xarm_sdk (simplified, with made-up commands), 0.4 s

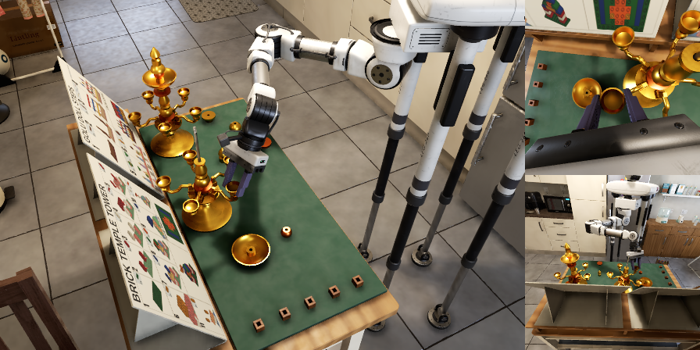R 667 292 176, 35 37 -86, 72 -69 0, 40. Base. Camera 577 1128 1058, 1 -71 -71, -100 -1 -1
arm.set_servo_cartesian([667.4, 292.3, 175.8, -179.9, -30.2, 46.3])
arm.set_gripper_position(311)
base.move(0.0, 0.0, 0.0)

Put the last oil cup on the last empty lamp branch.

arm.set_servo_cartesian([668.7, 291.3, 167.6, -179.9, -30.2, 46.3])
arm.set_gripper_position(234)
base.move(-0.1, 0.1, 0.0)
